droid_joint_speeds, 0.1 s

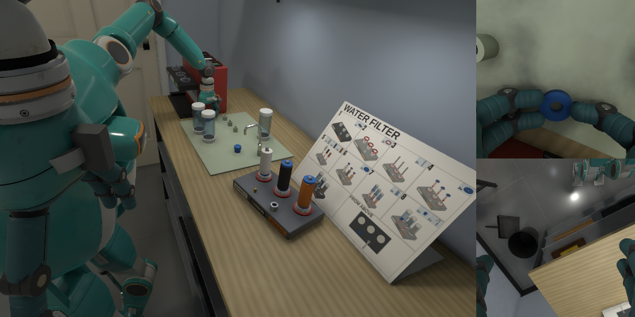R joints 101 109 -51 132 129 -104 -35, 260 -320 350, 0 0 -100, 0 100 0, 126, tips 0 -75 146, 12 74 147, -12 74 147. L joints 49 111 -90 89 -58 41 -153, 241 663 8, 1 1 -100, -63 -78 -1, 23, tips 0 22 129, 12 -19 130, -12 -17 130. Torso joints 468. Base. Camera 398 -478 571, -1 83 -56, 100 4 5

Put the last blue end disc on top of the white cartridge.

[0.00, 0.00, 0.00, 0.00, 0.00, 0.00, 0.00, 0.00, 0.000, 0.000, 0.000, 0.000, 0.000, 0.000, 0.000, 0.000, 0.000, 0.01, 0.01, 0.02, 0.00, -0.01, 0.02, 0.01, 0.94, 0.000, 0.000, 0.000, 0.000, 0.000, 0.000, 0.000, 0.011, -0.003, 0.000, 0.000, 0.000, 0.00]
